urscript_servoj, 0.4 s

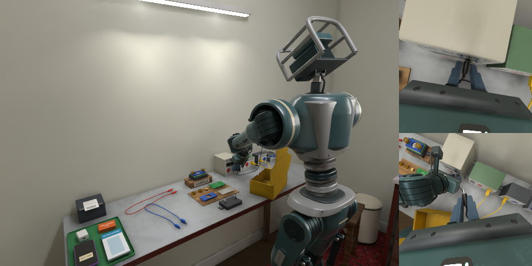R joints 76 55 -82 106 -104 60 12, 524 -185 235, 38 32 -87, 65 -76 0, 10. L joints 61 -11 -88 40 -142 61 67, 595 -67 50, 48 2 -88, 4 -100 -1, 22. Torso joints 492. Base. Camera -489 831 629, 84 -49 -23, -51 -86 -4
servoj([1.3334, 0.9544, -1.4316, 1.8488, -1.8234, 1.0491, 0.2082]) # right
rq_move(232) # right
servoj([1.0708, -0.1919, -1.5308, 0.7054, -2.4832, 1.0567, 1.1754]) # left
rq_move(203) # left
set_torso([0.492])
set_base([0.000, 0.000, 0.0000])

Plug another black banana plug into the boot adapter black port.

servoj([1.3328, 0.9539, -1.4320, 1.8498, -1.8252, 1.0489, 0.2099]) # right
rq_move(255) # right
servoj([1.0837, -0.1425, -1.5326, 0.8268, -2.4882, 1.1145, 1.2101]) # left
